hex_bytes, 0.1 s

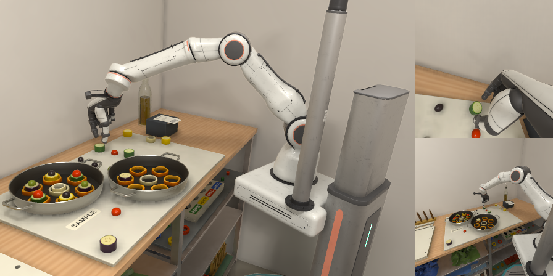R -386 520 1310, 1 100 0, -67 1 75, 28, tips 21 32 176, 22 101 178, 9 62 105, -14 57 94, -31 55 84. Base. Camera 599, 3 35 93, 100 -8 0

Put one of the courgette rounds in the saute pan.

7F580A80F800800800CAE800800800800800800800800800800800800800800800800800800
